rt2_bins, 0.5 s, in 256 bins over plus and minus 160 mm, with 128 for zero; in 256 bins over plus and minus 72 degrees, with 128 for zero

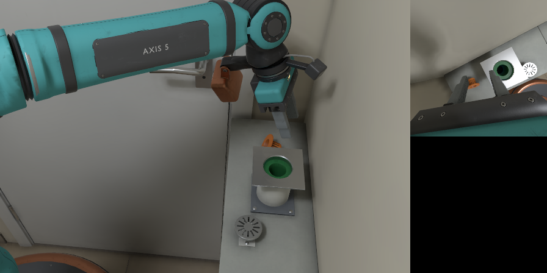R 685 -113 155, 22 -29 -93, -80 -61 0, 48. Camera 240 -509 739, 36 57 -74, 85 -53 0

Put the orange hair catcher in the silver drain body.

0 128 142 120 121 120 136 105
